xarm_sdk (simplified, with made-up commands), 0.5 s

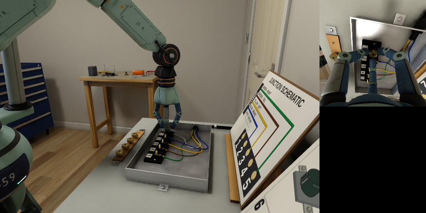R 461 315 45, 0 0 -100, 93 -36 0, 23, tips 0 -20 147, 17 10 147, -17 10 146. Base. Camera 622 -348 343, -26 91 -31, 96 26 -3
arm.set_servo_cartesian([461.2, 315.4, 45.2, 179.9, -0.3, 69.1])
arm.set_gripper_position(140)
arm.move_thumb(0.0, -19.7, 146.9)
arm.move_index(17.5, 9.7, 147.0)
arm.move_middle(-16.6, 10.2, 146.2)
base.move(0.0, 0.0, 0.0)

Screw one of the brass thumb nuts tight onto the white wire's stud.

arm.set_servo_cartesian([461.3, 315.5, 45.3, 179.7, 0.2, 132.7])
arm.set_gripper_position(141)
arm.move_thumb(0.0, -19.8, 146.9)
arm.move_index(17.4, 9.6, 147.0)
arm.move_middle(-16.7, 10.1, 146.1)
